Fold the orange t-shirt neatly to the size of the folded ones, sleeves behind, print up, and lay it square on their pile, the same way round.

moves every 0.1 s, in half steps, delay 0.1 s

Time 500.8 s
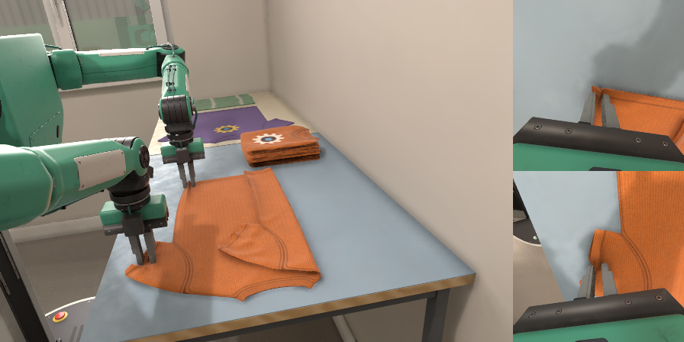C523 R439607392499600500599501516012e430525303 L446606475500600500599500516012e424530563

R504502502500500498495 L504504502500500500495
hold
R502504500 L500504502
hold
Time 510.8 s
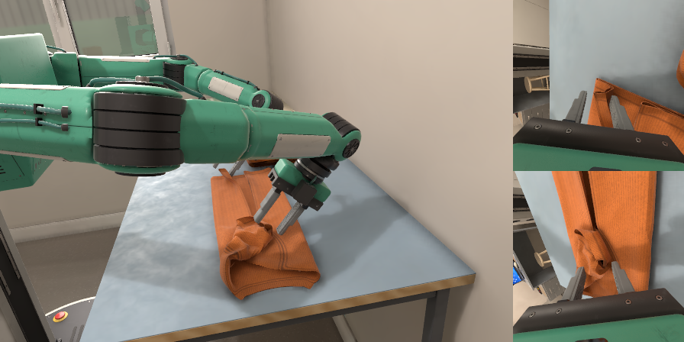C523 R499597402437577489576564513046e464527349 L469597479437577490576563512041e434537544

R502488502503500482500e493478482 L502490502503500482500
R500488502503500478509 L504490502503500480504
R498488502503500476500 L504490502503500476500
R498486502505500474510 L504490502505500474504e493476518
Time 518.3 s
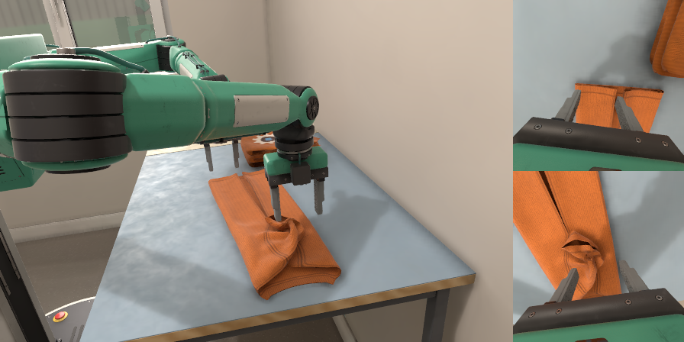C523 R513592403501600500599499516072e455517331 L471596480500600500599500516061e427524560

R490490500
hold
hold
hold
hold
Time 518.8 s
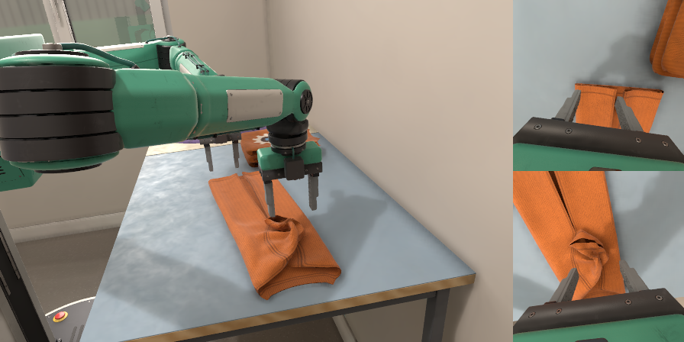C523 R511590402500600500599500516072e454516329 L471596480500600500599500516061e427524560

hold
R496498504500494500500
R494496506498488500496
R492496506498484498500
R490496506500482498500
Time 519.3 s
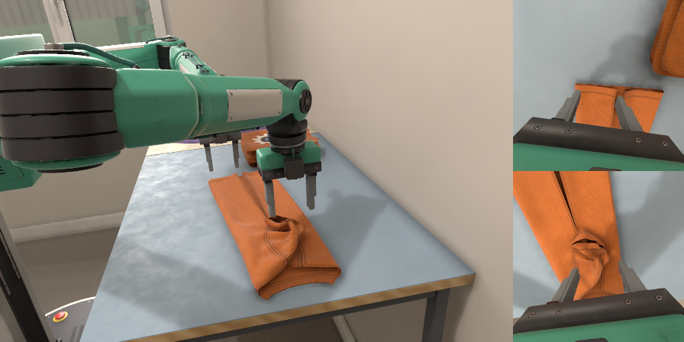C523 R511590403500600499598500522068e454516329 L471596480500600500599500516061e427524560

R490498506500480500497
R490498508500476500495
R488498510500474500500e504498506
R488498510500472500500e504496506
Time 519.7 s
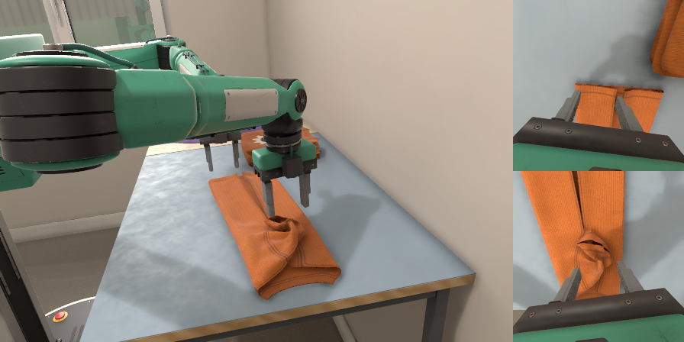C523 R509590404501600500593499537063e454516329 L471596480500600500599500516061e427524560

R488498508500472500500
R488498508500470500496
R488498508500468500500
R488500510500468500500
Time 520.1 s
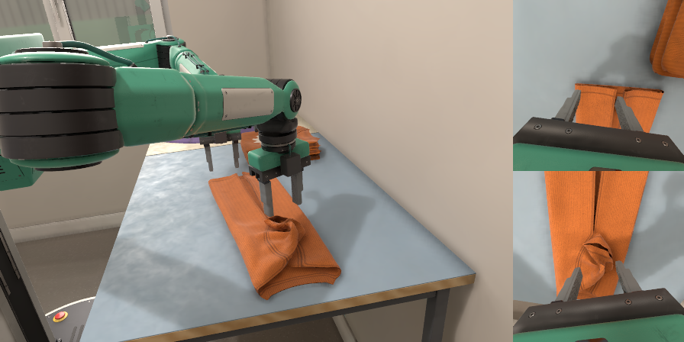C523 R507590406501600500582499557059e454516329 L471596480500600500599500516061e427524560

R486502510500468500500
R486502510498466500495
R488502508498466500500
R490502508500466500500
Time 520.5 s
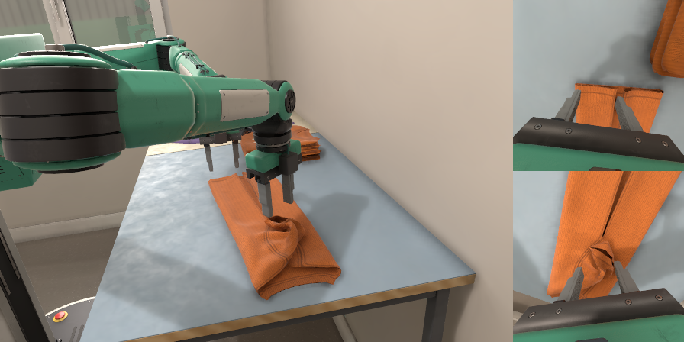C523 R504591408501600500566500575054e454516330 L471596480500600500599500516061e427524560

R490502508500466500500
R490502508500468500496
R488504508500468500500e504498506
R490506506500470500500
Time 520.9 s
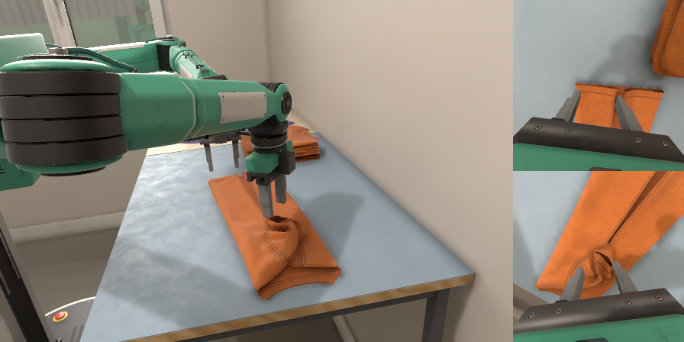C523 R502592409500600500542500591050e455517330 L471596480500600500599500516061e427523560

R492504506500470500500
R492506504500472500500
R492504504500474500500
R492504504498476500500
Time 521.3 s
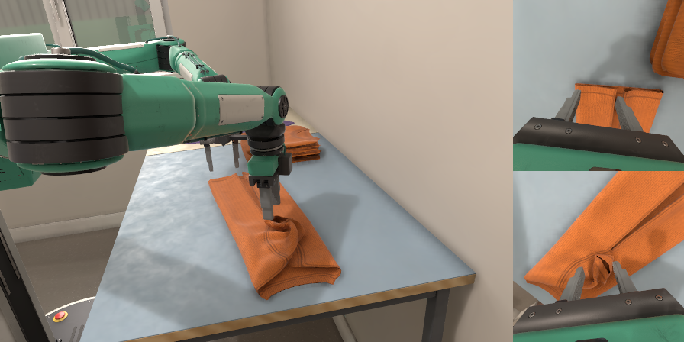C523 R501593410500600500525500597050e455517330 L471596480500600500599500516061e427523560

R492504504498478500500
R492506504500480500500
R494504504500484500500
R496502502500486500500
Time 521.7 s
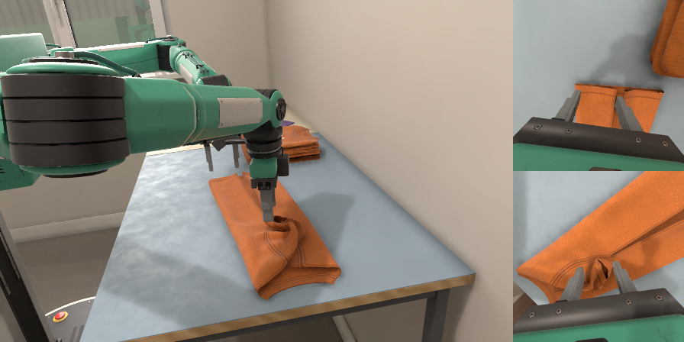C523 R500595411500600500508500600050e455518331 L471596480500600500599500516061e427523560

hold
hold
hold
R498502502500500500497
R498508502500500500496
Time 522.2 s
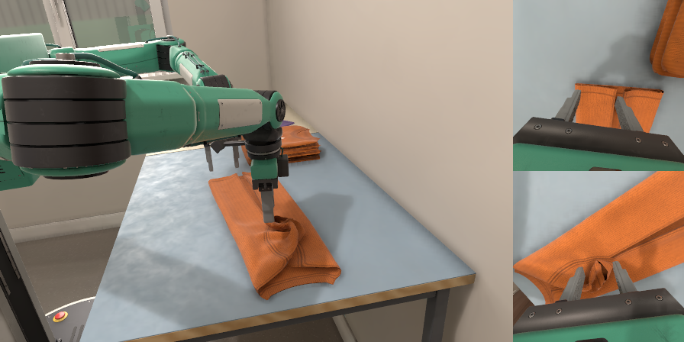C523 R500595411500600500504500600050e455518331 L471596480500600500599500516061e427523560

R496514500
R496518500
R496520500500498500500
R496520500500498500496
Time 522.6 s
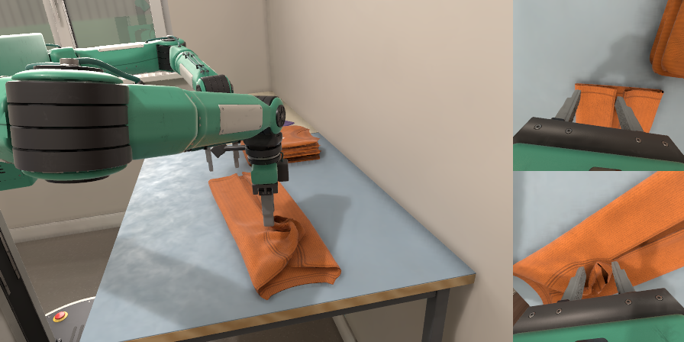C523 R500598411500600500504500600046e455520331 L471596480500600500599500516061e427523560

R498514500
R498510502
hold
hold
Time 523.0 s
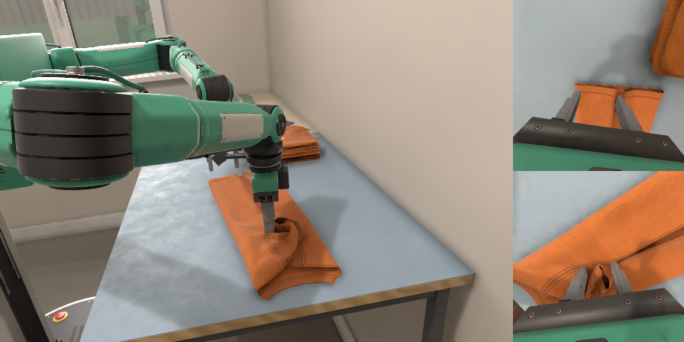C523 R499602411500600500503500600042e456521331 L471596480500600500599500516061e427523560

R498496500500500498490
hold
R498498500
hold
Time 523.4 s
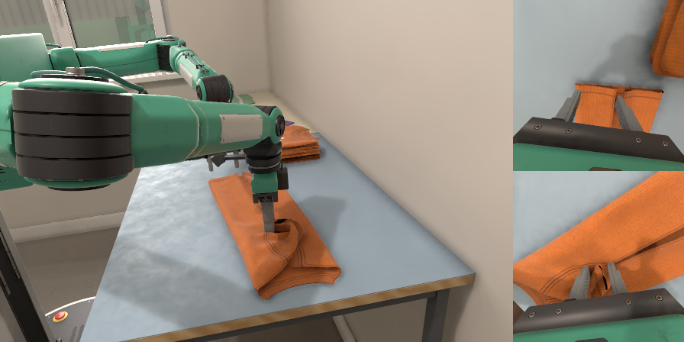C523 R499602410500600500503500600032e455522331 L471596480500600500599500516061e427523560

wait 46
R498498502500500500490
hold
R498498500500500500497
hold
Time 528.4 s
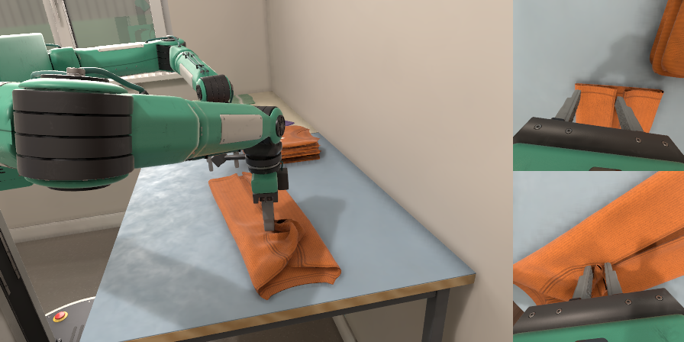C523 R499602411500600500503500600022e456522331 L471596480500600500599500516061e427523560

R498498500500500500491
hold
hold
hold
R498498502500500500495
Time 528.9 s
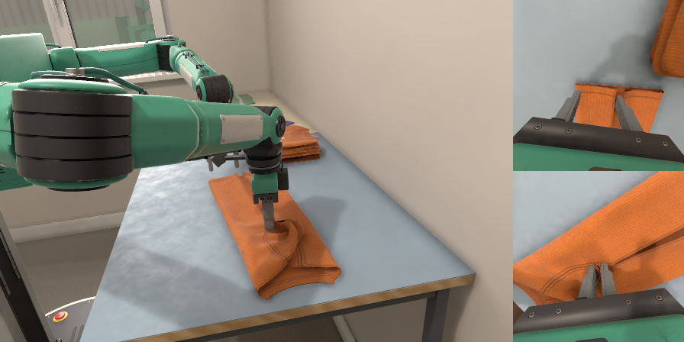C523 R499602410500600500503500600010e455522331 L471596480500600500599500516061e427523560

R498498502500500500495
hold
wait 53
R498492502498504500500
R498486502496508502500
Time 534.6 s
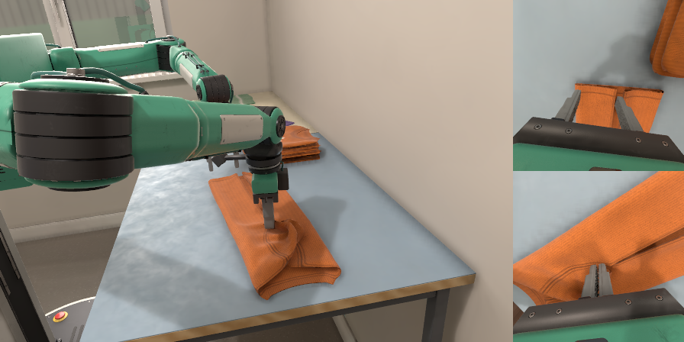C523 R499602411500600500504500600003e455522331 L471596480500600500599500516061e427523560

R500482504494510504500
R502482506492512504500e513488524
R502482508492516506500e515484528
R504482506490518506500
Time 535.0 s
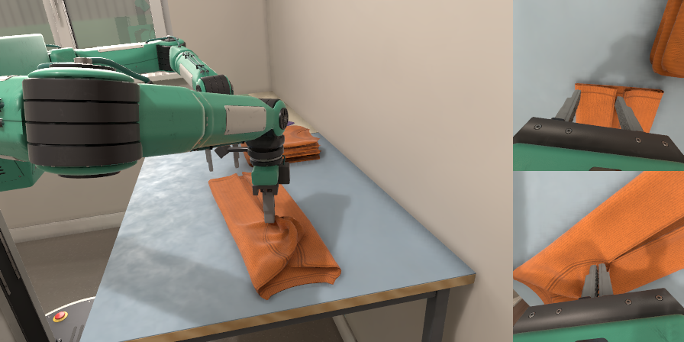C523 R500599411497600495512505599003e457520334 L471596480500600500599500516061e427524560

R506484508490518506500
R508486510488518506500
R510488514488520508500
R510490514488522508500
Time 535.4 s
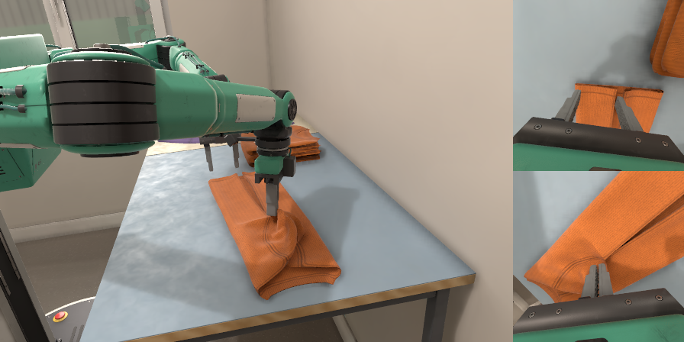C523 R502596413491599488525514596003e460517340 L471596480500600500599500516061e427524560

R510492514488522506500
R512496514488522506500
R514498514488522508500
R514502512488520508500
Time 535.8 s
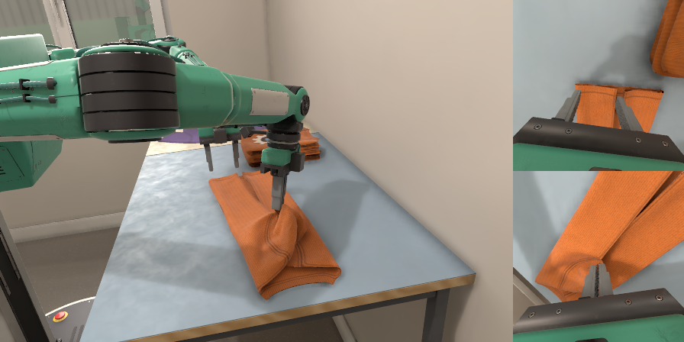C523 R505595416484597481540524589003e464517348 L471596480500600500599500516061e427524560

R512504512490520506500
R510506510490520504500
R510506508490518504500
R510508508490516506500
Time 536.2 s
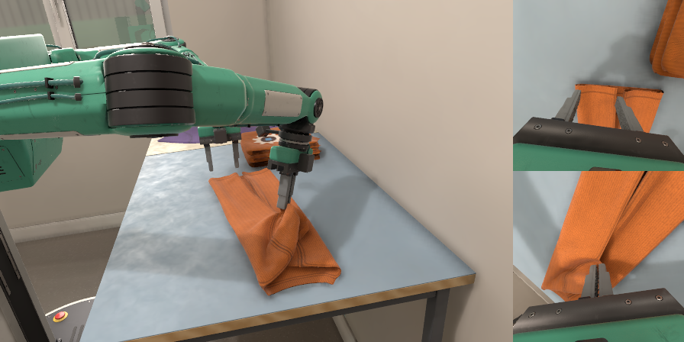C523 R507597419476594477551533580003e467519357 L471596480500600500599500516061e427524560

R506510508490516506500
R504512504492514504500
R504508502494512502500
R502506502494510502500
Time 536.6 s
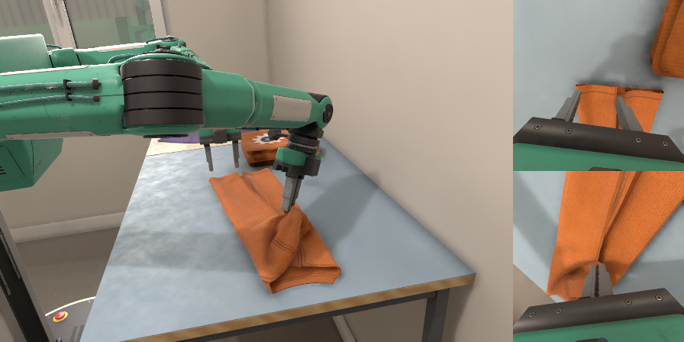C523 R509599420470592474558540571003e469521364 L471596480500600500599500516061e427524560

hold
hold
hold
hold
hold
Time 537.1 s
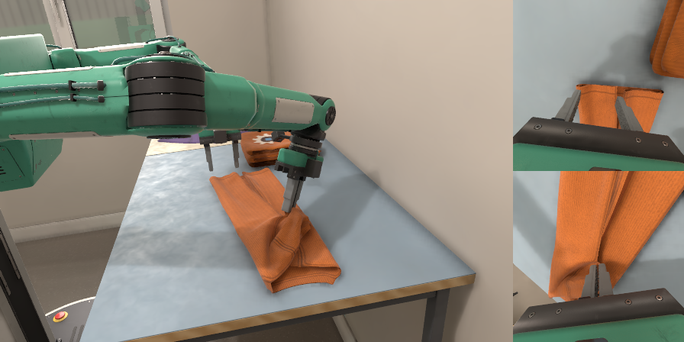C523 R510600420468591473560541569003e469522366 L471596480500600500599500516061e427524560

R500500498
hold
R498498498500502502500
hold
R498498500500500500500
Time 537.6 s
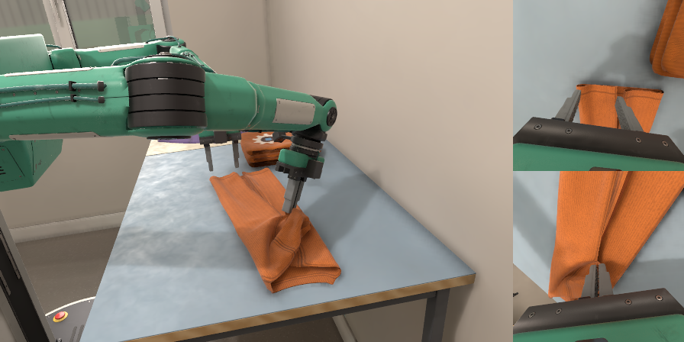C523 R510600420467591473560542568003e469522366 L471596480500600500599500516061e427524560

hold
R496496500
R494494500
R490494498
R488492498
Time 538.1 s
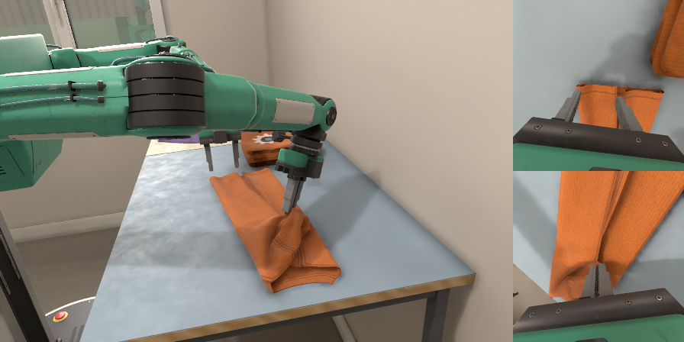C523 R509600420468591473560542568003e469522365 L471596480500600500599500516061e427524560

R486492496
R484492496
R482494495
R480494495
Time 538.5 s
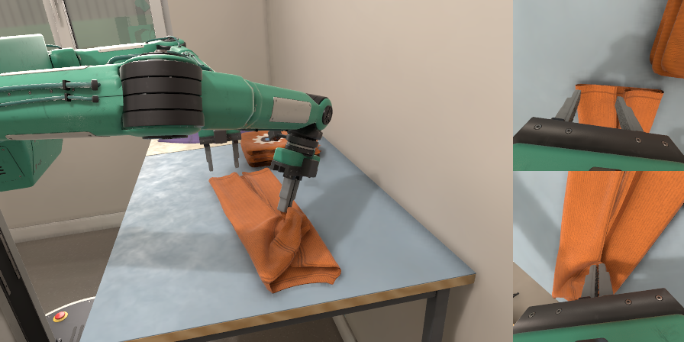C523 R507599419468591473560542568003e468521363 L471596480500600500599500516061e427524560

R480494495
R480496495
R480498495
R482502493
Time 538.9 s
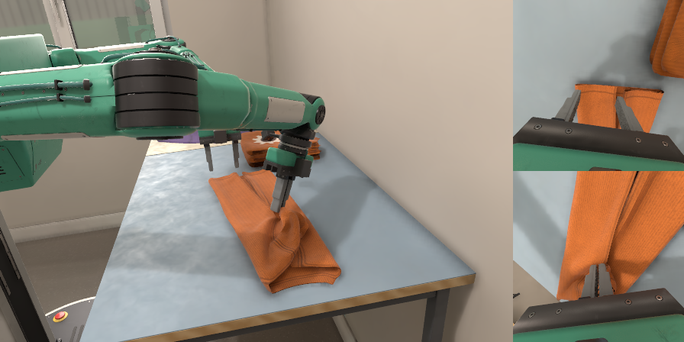C523 R503598418468591473560542569003e468520360 L471596480500600500599500516061e427524560

R482504493
R484504496
R486504496
R488504496
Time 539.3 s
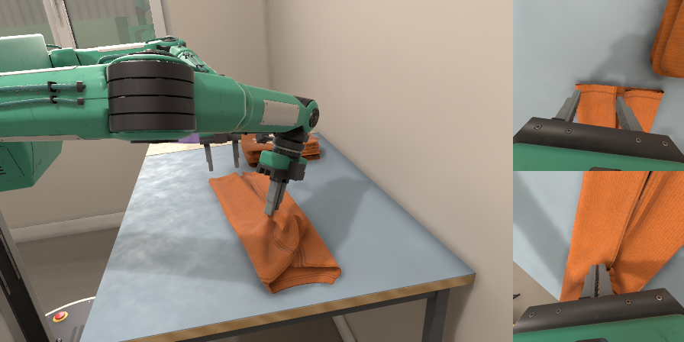C523 R500599417468591473560542569003e467521357 L471596480500600500599500516061e427524560

R488506498
R490504498
R494502498e502496506
Re502498506
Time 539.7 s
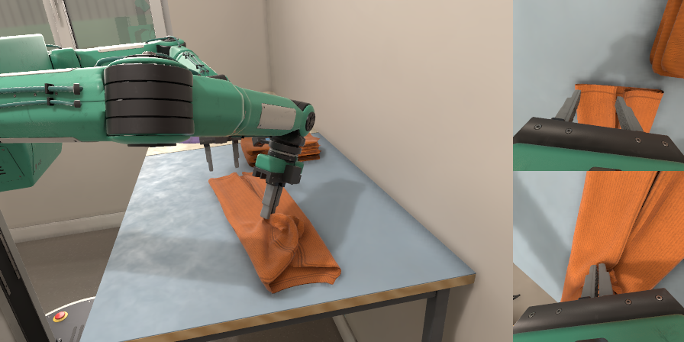C523 R498600416468591473560542568003e466521355 L471596480500600500599500516061e427524560

R498498502
hold
hold
R504496502500500498500
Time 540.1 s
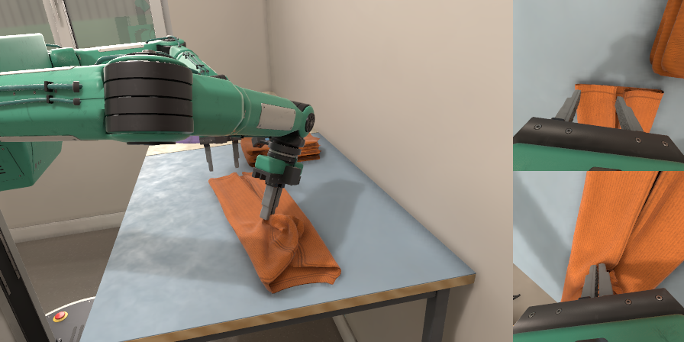C523 R498601416468591473560542568003e467521356 L471596480500600500599500516061e427524560

R508496504
R512496506
R510496506500500500507
R508494504
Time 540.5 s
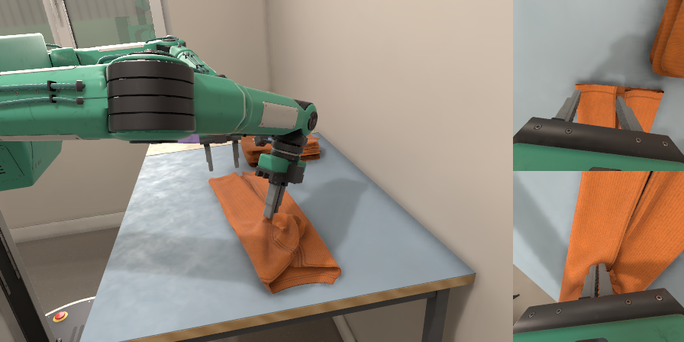C523 R500600417468591473560541569003e467521357 L471596480500600500599500516061e427524560

R504494504500500500510
R502496504
R502496502500500500510
R502496502
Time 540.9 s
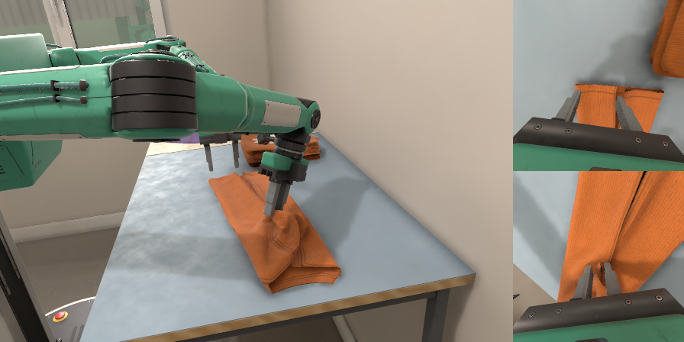C523 R501600417468591473560541568030e467521358 L471596480500600500599500516061e427524560

R502494502
R500494502500502498500
R500492502502506496503
R502488500502510492500
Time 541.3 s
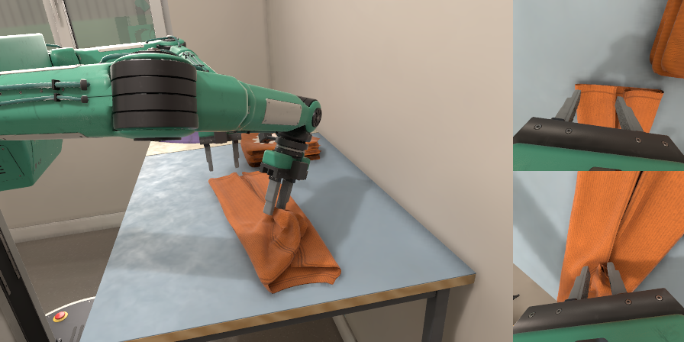C523 R502599418468591474561541568033e467520359 L471596480500600500599500516061e427524560

R504484498504514490500
R506482498506516488500
R508482496506520486503
R510480494506524484500
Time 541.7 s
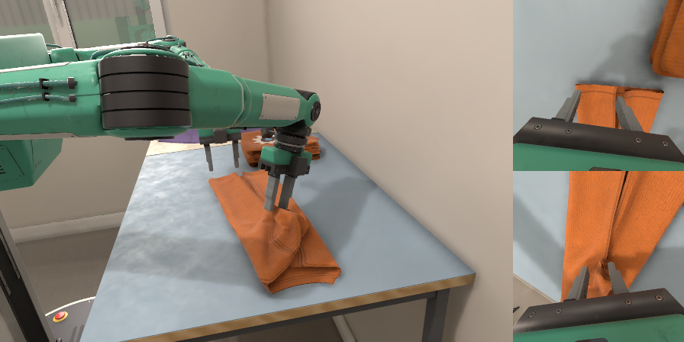C523 R503596417473594480571533562036e466519355 L471596480500600500599500516061e427524560

R514478490506526484500
R516478486507526482500
R519480483507526482503
R519482479509524482500
